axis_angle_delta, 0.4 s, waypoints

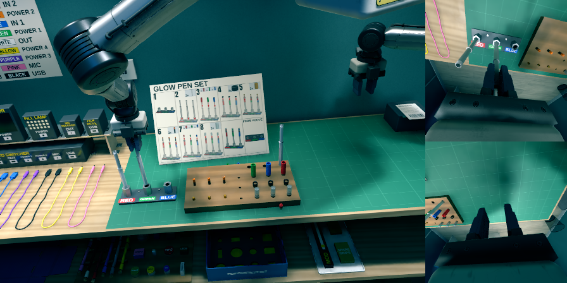R 210 -260 249, 0 0 -100, -39 -92 0, 32. L 416 468 209, 1 0 -100, -47 -88 -1, 10. Base. Camera -465 608 770, 75 -34 -56, -47 -88 -9

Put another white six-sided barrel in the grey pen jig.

right position: 0.0 0.0 0.0
left position: 0.0 -0.1 -0.6; gripper: 0.8
base: 0.0 0.0 0.0
